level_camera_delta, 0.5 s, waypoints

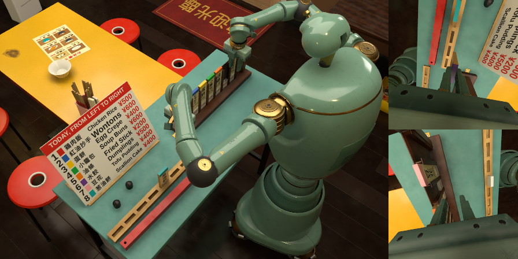R 185 1112 1169, 1 100 0, 78 0 -63, 31. L -47 1107 809, 0 100 0, -78 0 62, 11. Base. Camera 2119, 0 80 60, 100 -1 0

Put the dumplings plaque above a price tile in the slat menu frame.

R572552417500500500500 L542448587500501501489 B500500500
